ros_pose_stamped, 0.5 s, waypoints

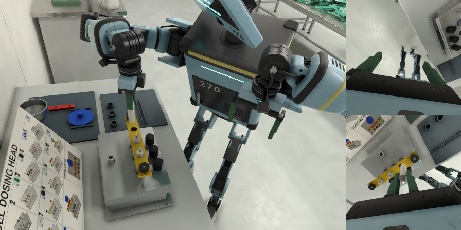R 444 -195 1077, 0 1 -100, -90 -43 0, 20. L 362 176 1122, -1 0 -100, 0 -100 0, 110. Base. Camera 964 227 1612, -67 -34 -65, -51 85 8
right_pose: {position: {x: 0.4439, y: -0.1947, z: 1.0766}, orientation: {x: -0.845, y: 0.535, z: 0.002, w: 0.003}}
right_gripper: {position: 0.0196}
left_pose: {position: {x: 0.3616, y: 0.1760, z: 1.1215}, orientation: {x: -1.000, y: -0.001, z: 0.005, w: 0.001}}
left_gripper: {position: 0.1100}
base: {forward: 0.0000, left: 0.0000, turn_left: 0.000}

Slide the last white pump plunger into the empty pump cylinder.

right_pose: {position: {x: 0.4488, y: -0.1852, z: 1.0563}, orientation: {x: -0.845, y: 0.535, z: 0.001, w: 0.007}}
right_gripper: {position: 0.0116}
left_pose: {position: {x: 0.3613, y: 0.1755, z: 1.1221}, orientation: {x: -1.000, y: -0.001, z: 0.004, w: 0.001}}
base: {forward: -0.0001, left: 0.0001, turn_left: 0.000}
